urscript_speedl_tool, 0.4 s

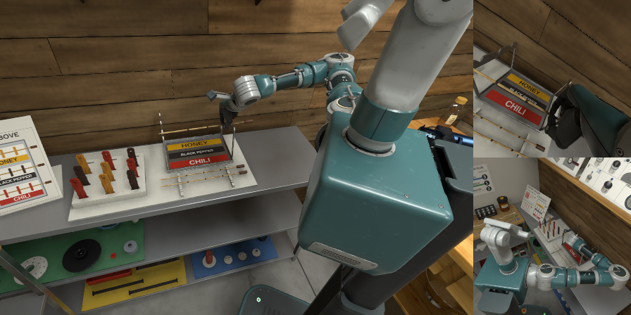R -13 541 775, -11 99 -4, -29 1 96, 0, tips 18 37 105, 19 51 108, 6 44 65, -10 42 58, -22 41 53. Base. Camera 760, 4 67 74, 100 -7 0

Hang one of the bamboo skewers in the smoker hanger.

speedl(in_tool([-0.001, 0.101, 0.011, 0.00, 0.00, 0.00]), a=5)
rq_move(255)
set_thumb([0.000, 0.000, 0.000])
set_index([0.000, 0.000, 0.000])
set_middle([0.000, 0.000, 0.000])
set_ring([0.000, 0.000, 0.000])
set_little([0.000, 0.000, 0.000])
set_base([0.000, 0.000, 0.000])
